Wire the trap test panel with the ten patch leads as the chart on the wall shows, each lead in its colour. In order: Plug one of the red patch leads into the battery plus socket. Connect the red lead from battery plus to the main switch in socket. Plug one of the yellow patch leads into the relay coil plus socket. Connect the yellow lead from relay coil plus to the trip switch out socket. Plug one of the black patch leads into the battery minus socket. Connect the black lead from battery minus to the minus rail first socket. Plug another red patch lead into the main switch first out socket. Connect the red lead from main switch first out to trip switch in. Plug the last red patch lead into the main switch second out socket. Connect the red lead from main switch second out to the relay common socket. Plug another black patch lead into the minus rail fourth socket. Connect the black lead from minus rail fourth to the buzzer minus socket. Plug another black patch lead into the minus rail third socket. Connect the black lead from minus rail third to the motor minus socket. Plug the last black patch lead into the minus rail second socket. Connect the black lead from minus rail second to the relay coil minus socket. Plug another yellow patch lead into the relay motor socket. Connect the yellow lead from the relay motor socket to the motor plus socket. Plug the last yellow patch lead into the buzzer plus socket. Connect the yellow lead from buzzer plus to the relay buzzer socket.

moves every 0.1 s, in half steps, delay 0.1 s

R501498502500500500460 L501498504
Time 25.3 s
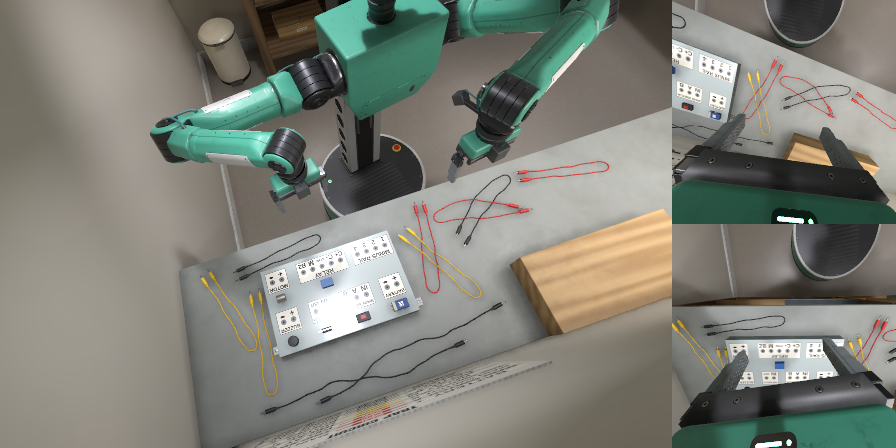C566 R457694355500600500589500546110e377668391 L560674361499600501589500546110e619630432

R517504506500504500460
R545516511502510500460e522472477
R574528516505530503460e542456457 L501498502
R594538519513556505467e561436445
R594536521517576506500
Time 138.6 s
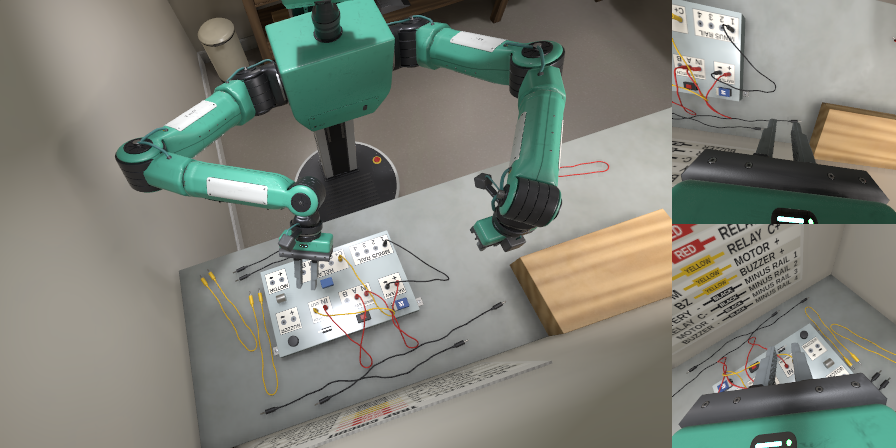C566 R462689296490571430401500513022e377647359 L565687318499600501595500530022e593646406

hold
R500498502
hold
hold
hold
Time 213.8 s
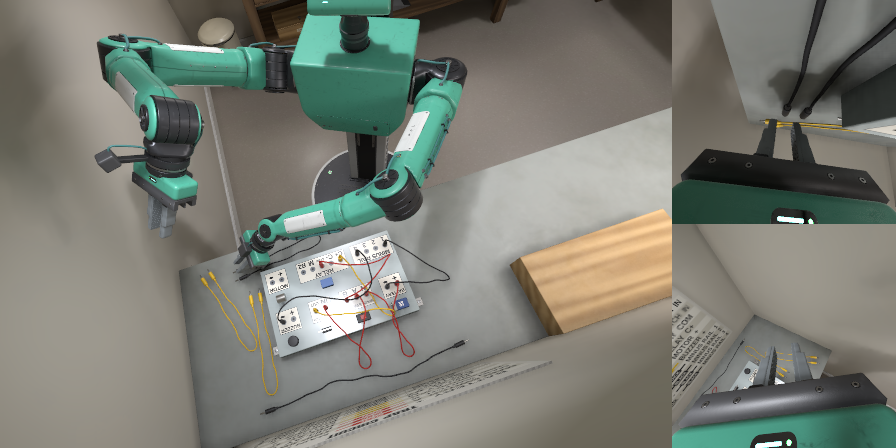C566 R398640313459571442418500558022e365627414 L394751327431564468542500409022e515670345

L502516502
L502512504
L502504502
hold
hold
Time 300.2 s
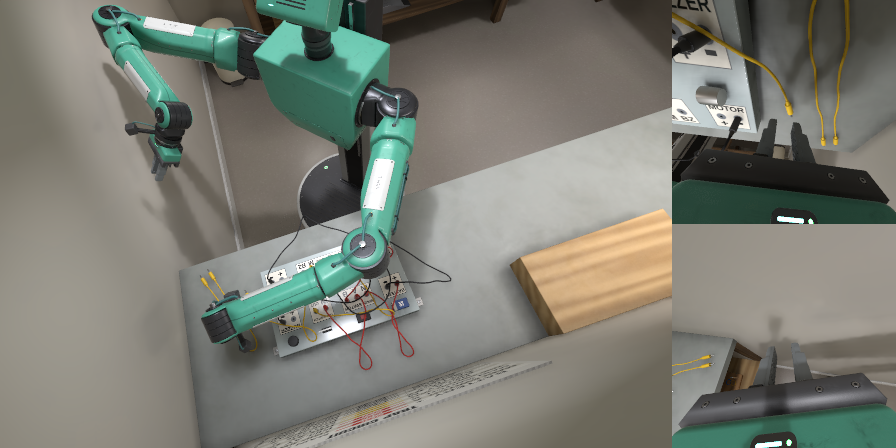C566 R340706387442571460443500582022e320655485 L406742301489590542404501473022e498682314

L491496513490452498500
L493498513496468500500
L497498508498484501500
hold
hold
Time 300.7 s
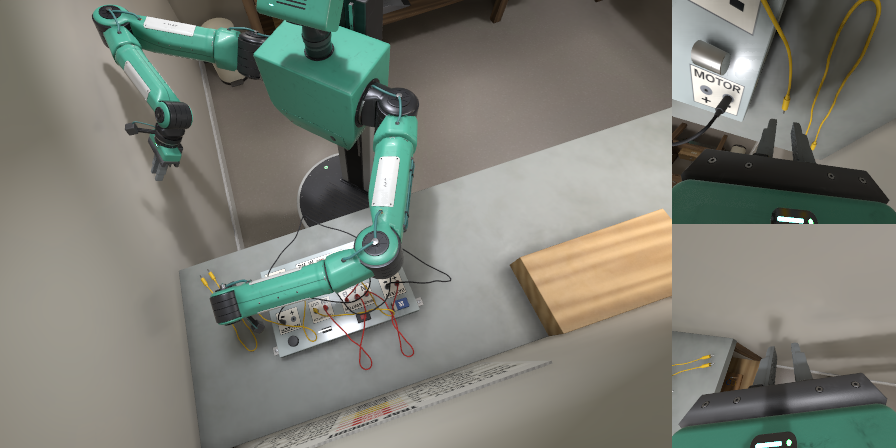C566 R340706387442571460443500582022e320655485 L404742304479593531417500444022e505677313

L503498501
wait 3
L503508501
L503520501
L504532498
L504538498502500499500
L504532500
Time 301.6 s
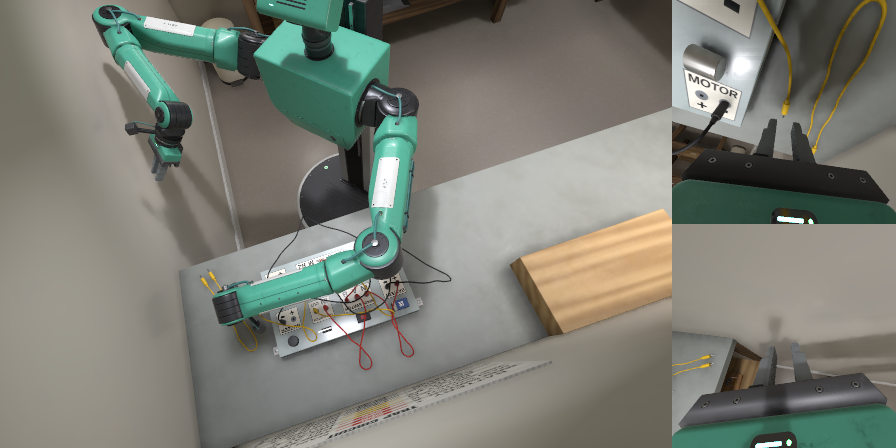C566 R340706387442571460443500582022e320655485 L404746304479593531417500444022e505679313

L503520501
L503508501
hold
hold
hold
hold
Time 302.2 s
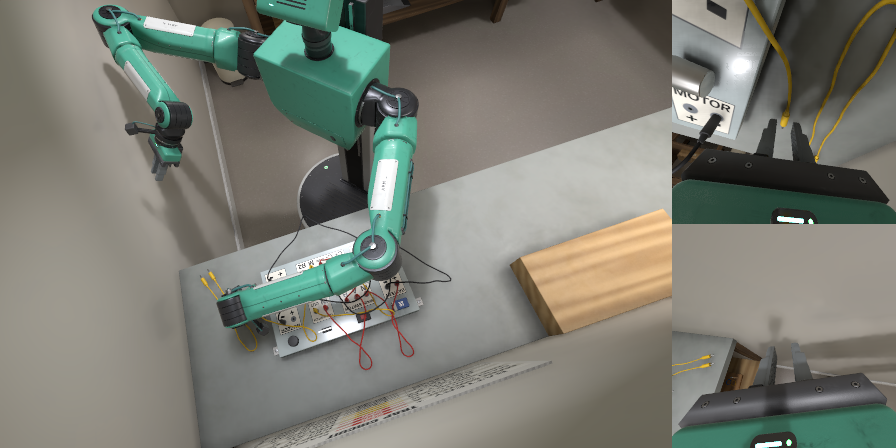C566 R340706387442571460443500582022e320655485 L404751304479593532417500444022e504681313

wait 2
L499506503511500508500
L497514504522502516500
L499518503518500513500
L501516502507500505500
L502514504
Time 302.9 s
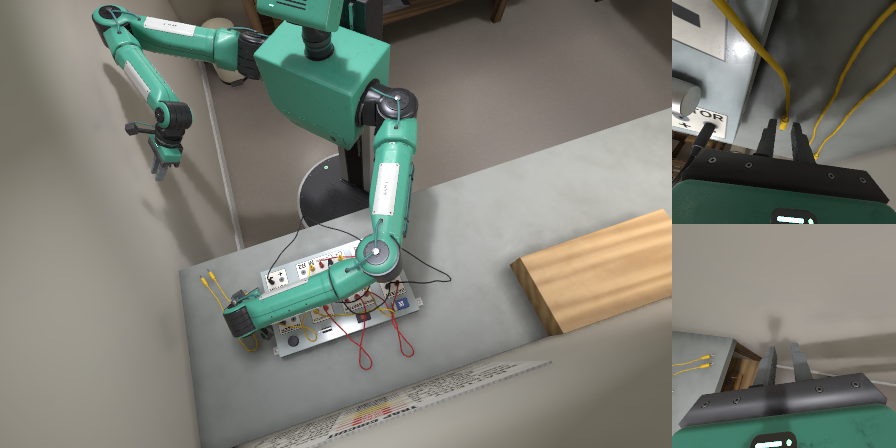C566 R340706386442571460443500582022e320655485 L403754304472587541417500444022e505687313

L501512502
hold
hold
L503502501500500500478
hold
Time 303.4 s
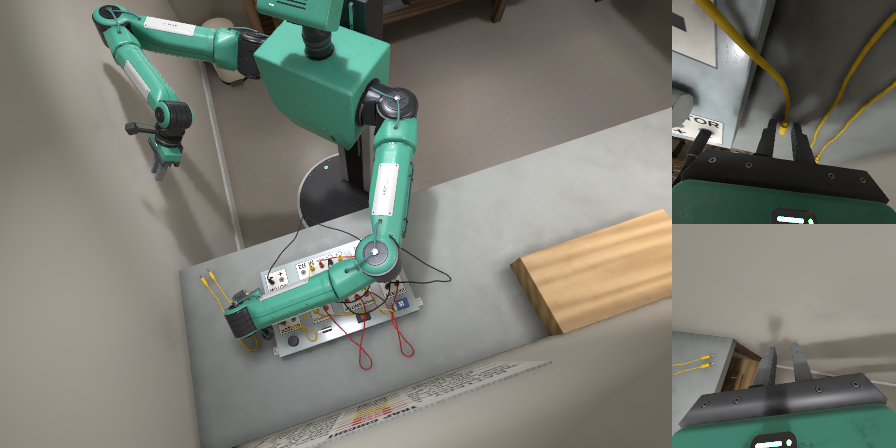C566 R340706387442571460443500582022e320655485 L403756304472587542417500445021e505689313

hold
hold
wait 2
L504474503
L504442504498500501500
L507408505495500498500
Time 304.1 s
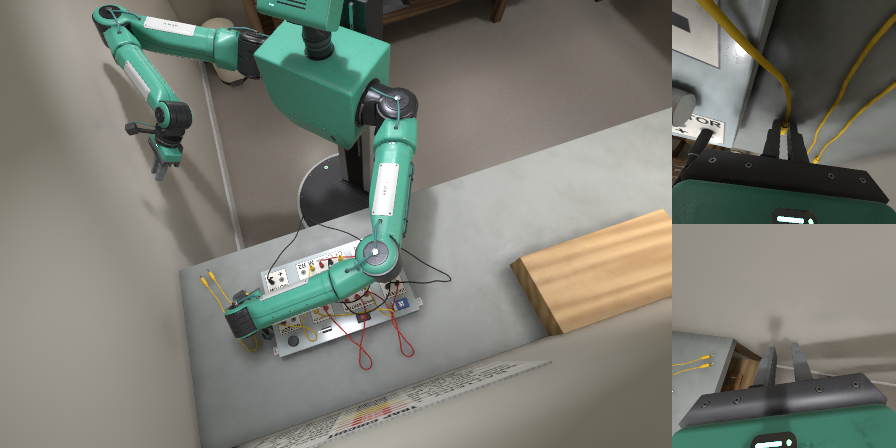C566 R340706387442571460443500582022e320655485 L404756304473587542417500445011e505688313

L510392506487500497500
L515402504469504491500
L520420499447506484500
L523436502437508478500
L528442506434508475500
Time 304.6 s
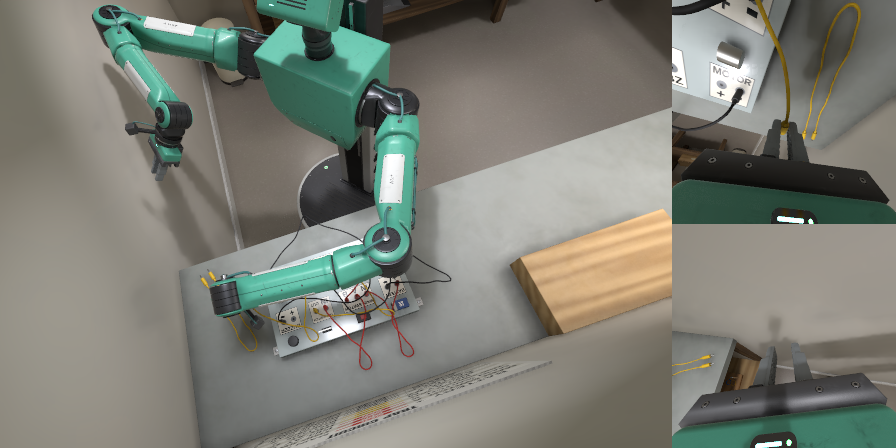C566 R340706387442571460443500582022e320655485 L406731304479595521415493447011e510669313

L537450511433510473500
L546458515435510473500e480408532
L551472521438508471500
L554482527437506469500
L554496527437506464500
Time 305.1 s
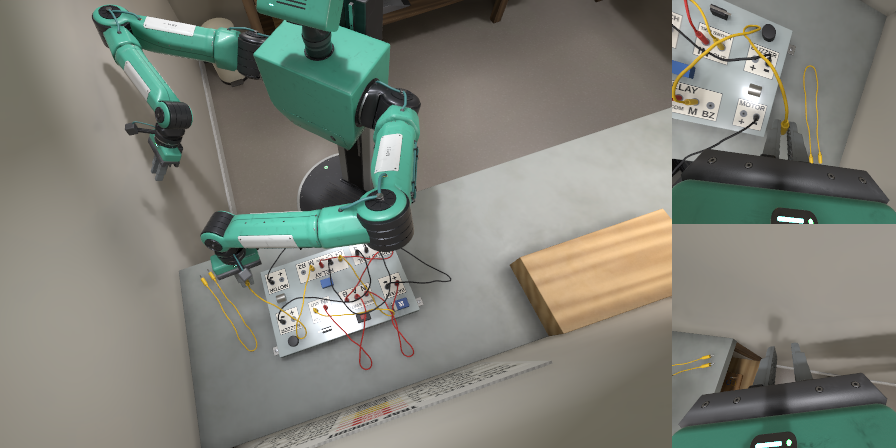C566 R340706387442571460443500582022e320655485 L416719307501593463409486462011e506644321

L551506526439504464500
L545518522442502464500
L537526520448502468500e402498536
L529542517466500477500e418516524
L518552513485500488500
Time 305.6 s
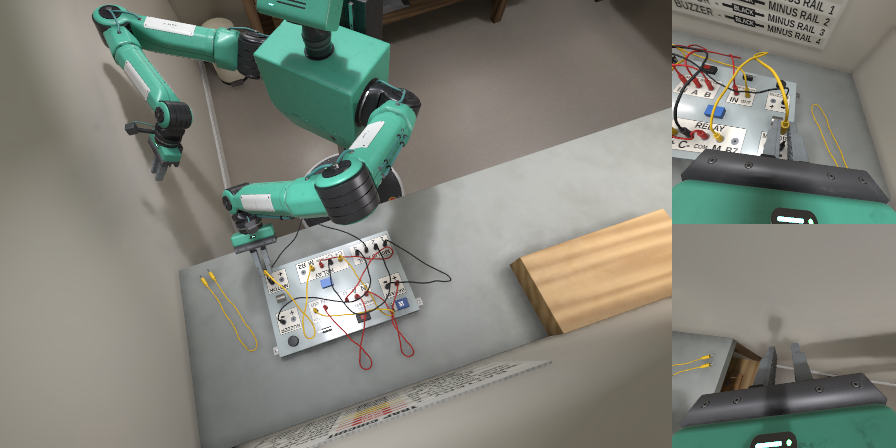C566 R340706387442571460443500582022e320655484 L429722313522557421404497471011e487635330

L513556507
L509550504
L506538504
L502526504
L503514501
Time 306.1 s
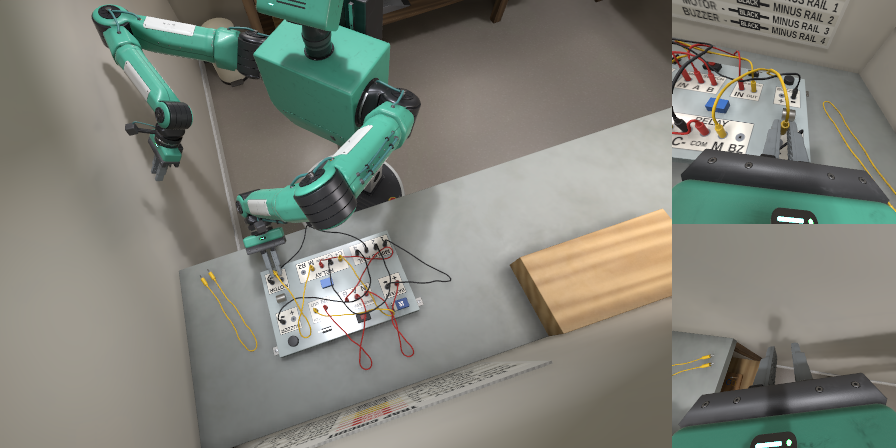C566 R340706387442571460443500582022e320655484 L431735315525550417404500471011e479643330

hold
hold
hold
hold
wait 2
L503510496513500504500
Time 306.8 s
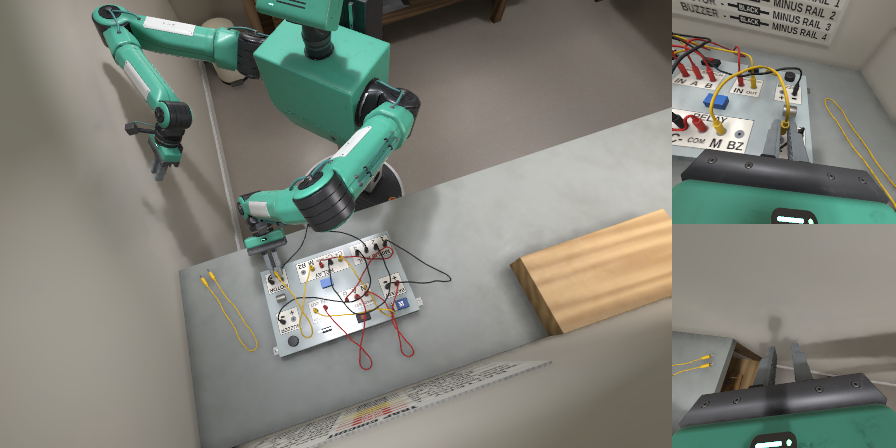C566 R340706387442571460443500582022e320655484 L431737315525550417404500471011e478645330

L504520494526500507500e547520469
L504520496521500505500e542532468
L505518497508500503500e519534479
L503516501
L501514502
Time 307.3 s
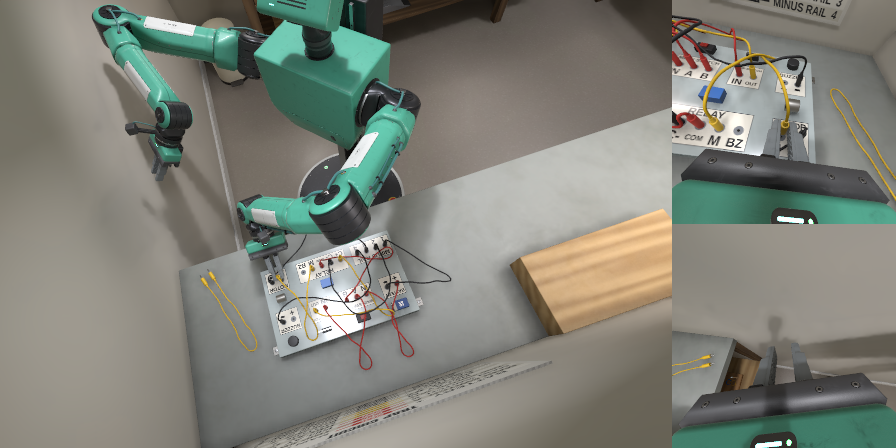C566 R340706387442571460443500582022e320655484 L432741314524561424404501471011e485649324

L501518502
L501522497
L501522497
L501520497
L503524496
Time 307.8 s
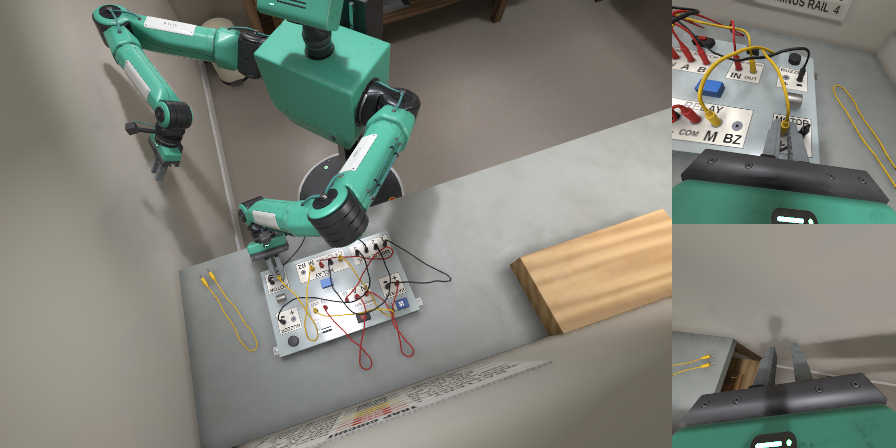C566 R340706387442571460443500582022e320655484 L431744315524560424404501470011e484652324

L503522496
hold
hold
L502510499
L502502499503500501510
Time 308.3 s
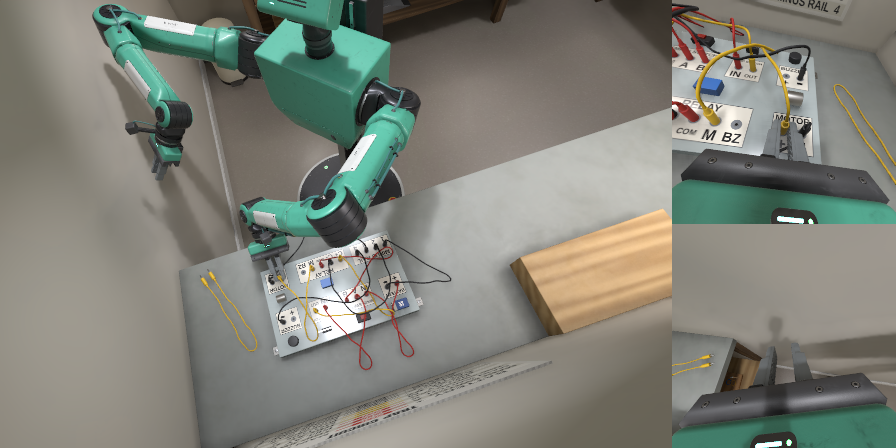C566 R340706387442571460443500582022e320655484 L431745315524559423404500470011e483654324

L503500501503500501507
hold
hold
L503496501
L502492499
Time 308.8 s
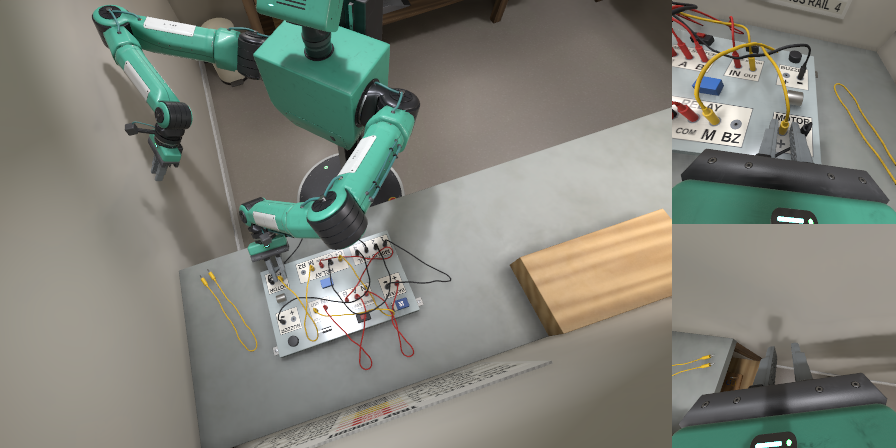C566 R340706387442571460443500582022e320655485 L431745315524560424404501470018e484653324

L503486501
L503488501
hold
hold
L503500501500500500482
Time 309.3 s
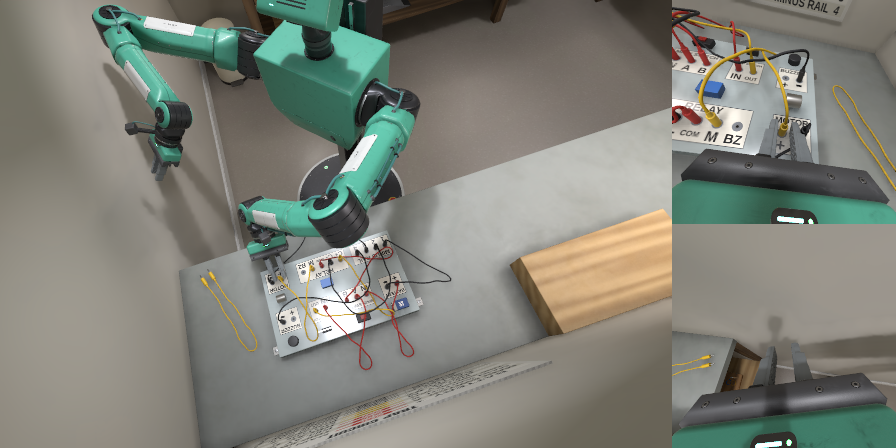C566 R340706387442571460443500582022e320655485 L431743315524561424404501470018e485652324

hold
hold
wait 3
L503502501
L503506501498500501500
L503512501
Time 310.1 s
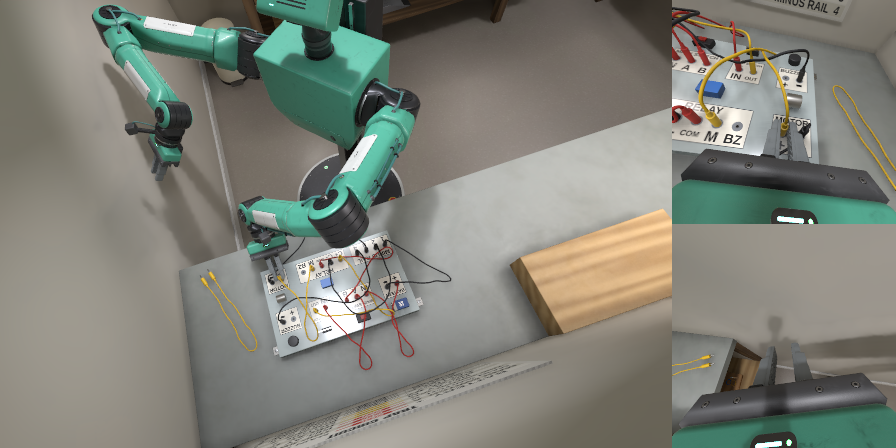C566 R340706387442571460443500582022e320655485 L431743315524560424404500470011e484652324

L503516501
L503518501
hold
hold
L503508501
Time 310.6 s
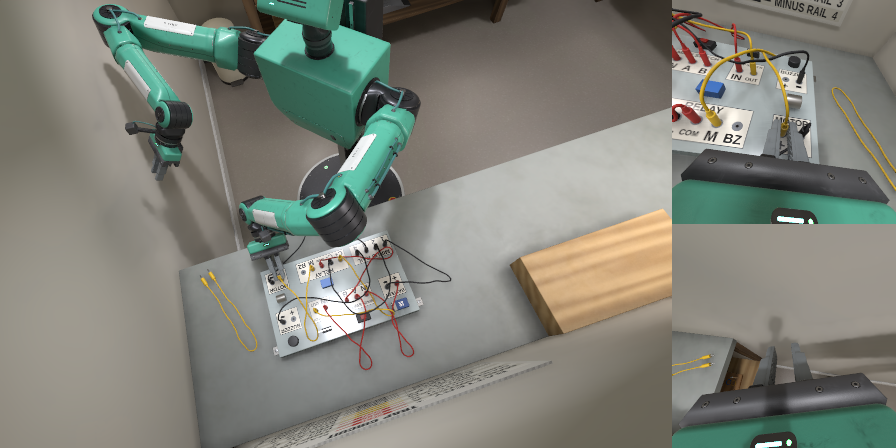C566 R340706387442571460443500582022e320655484 L431743315524558422405500470011e483653324

L503498501
L503496501
hold
hold
hold
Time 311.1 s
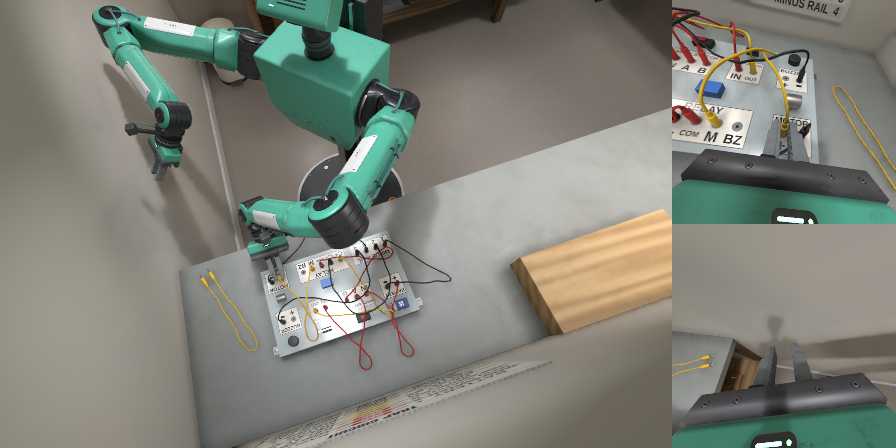C566 R340706387442571460443500582022e320655485 L431743315524560424404500470011e485652324

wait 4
L502494504
hold
hold
L502494504499500498510
L502494504499500498507
hold
hold
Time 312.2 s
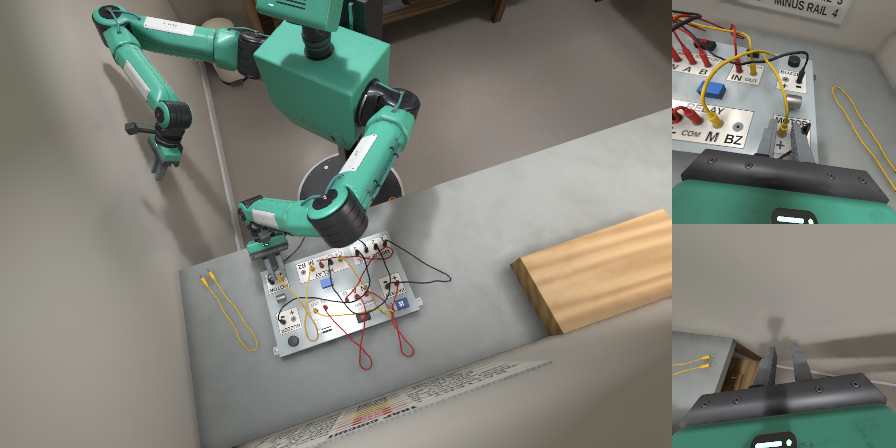C566 R340706387442571460443500582022e320655485 L431742315524560423404501470017e484652324

L500498504
L497490513
L494478523
L491468531e487480513
L491460536
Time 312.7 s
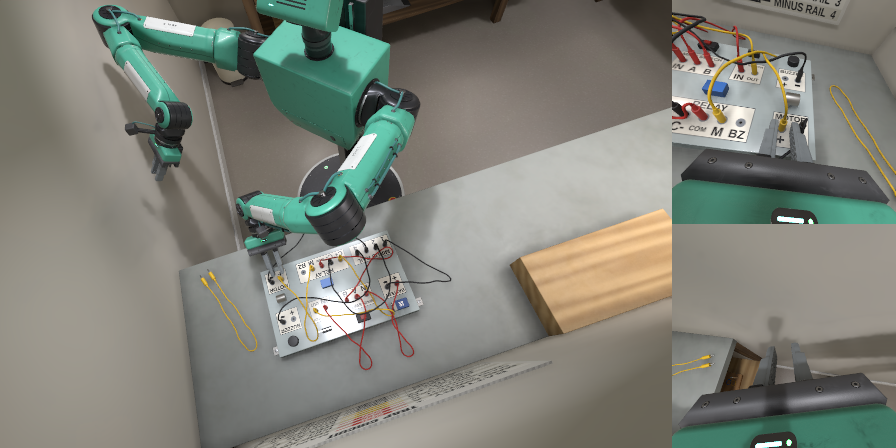C566 R340706387442571460443500582022e320655485 L430740319524560424404501471018e483651325

L490456534
L491446531502500504500
L488428526504500504500
L478426518517500516504
L460448505536498531500
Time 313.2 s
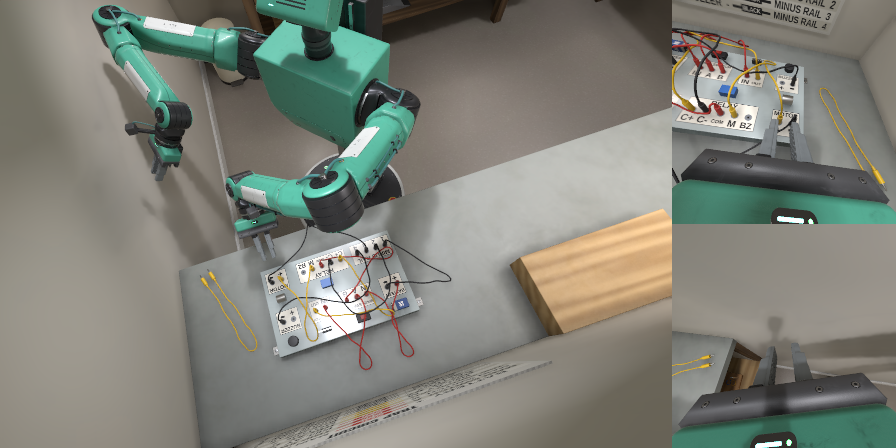C566 R340706387442571460443500582022e320655484 L426725327522562425404499471018e483642329

L443470493550496542500e571514467
L432486490556496544500
L424494491557494543500
L422498492560494539500
L419500491562492538500
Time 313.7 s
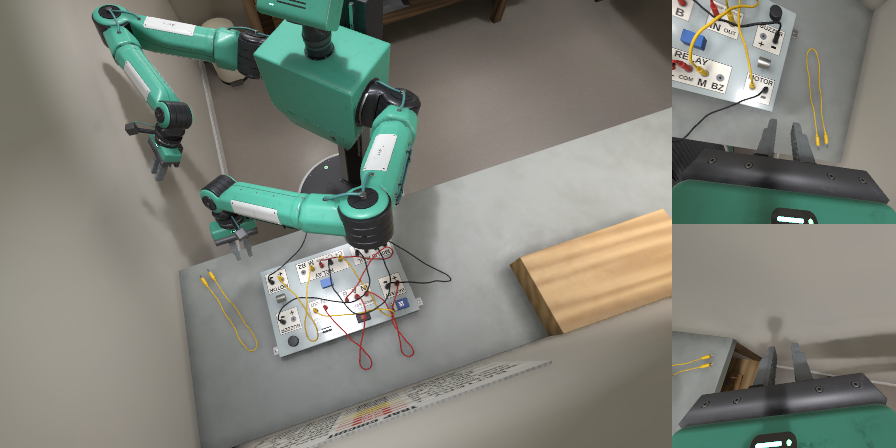C566 R340706387442571460443500582022e320655484 L409719326496593463410481461022e498647321

L421502491563492535500
L420504493565492535500
L423508494565492532500
L426514495565492527500
L430520495566494525500
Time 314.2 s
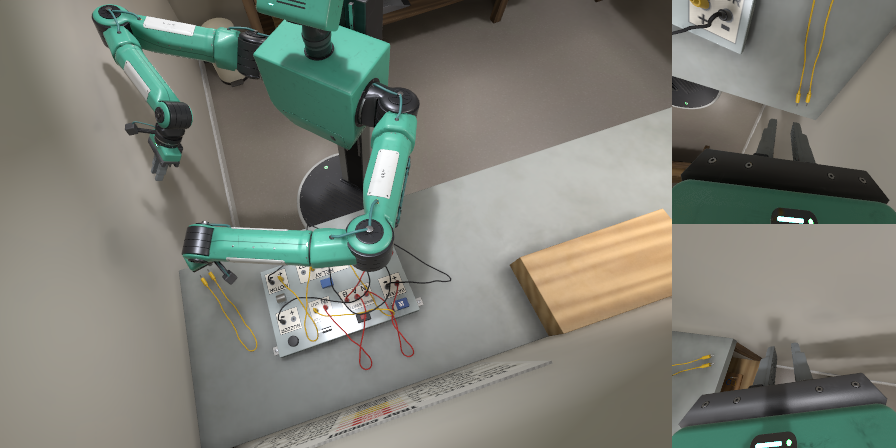C566 R340706387442571460443500582022e320655485 L387719324469593518419484443022e499667315

L437534496562494520500
L445552494551496517500
L458564497535498511500
L474572497
L488566499
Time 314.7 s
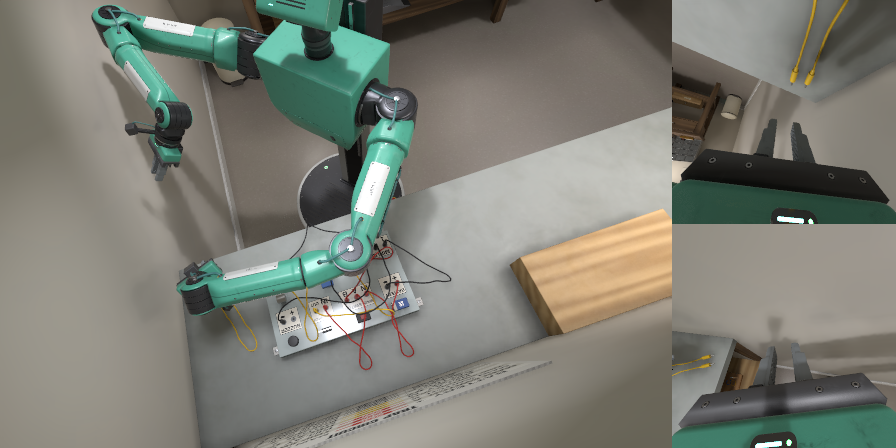C566 R340706387442571460443500582022e320655485 L373732322456571555423500437022e488691317

L497552499
L500532500
hold
hold
L503498501
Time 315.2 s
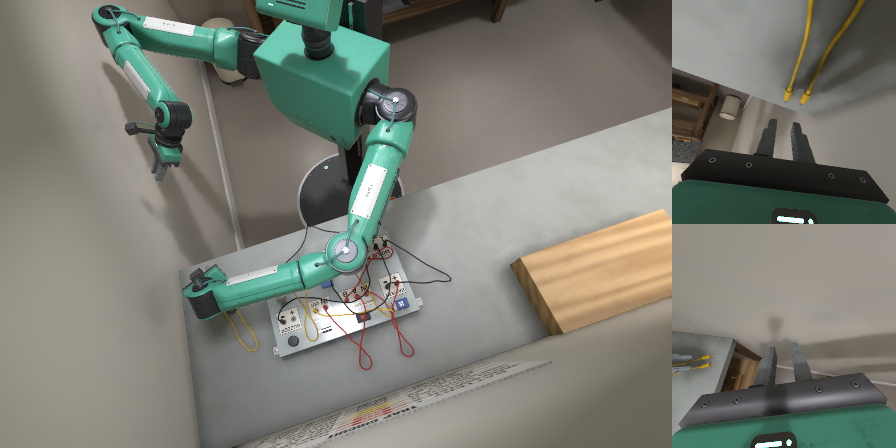C566 R340706387442571460443500582022e320655485 L371741322455571554423500436022e486697319

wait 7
L504500500
hold
L503498501
hold
L503500501
L503520501
